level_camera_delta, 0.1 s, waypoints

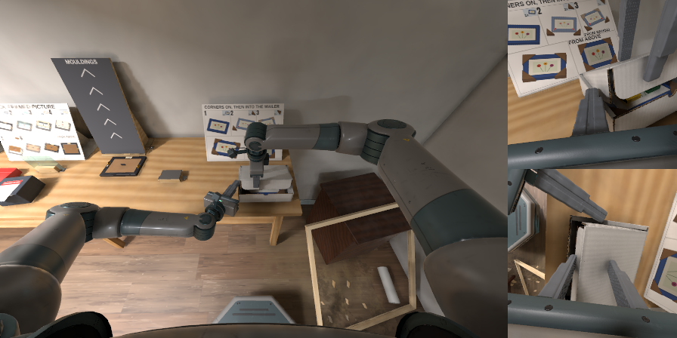R 9 593 477, 0 99 16, -1 -16 99, 59. L -79 634 480, 33 29 90, 94 -1 -34, 0. Base. Head 0 48. Camera 714, 0 74 67, 100 0 0

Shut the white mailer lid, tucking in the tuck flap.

R504509502506499500499 L500507499498499501501 B500500500
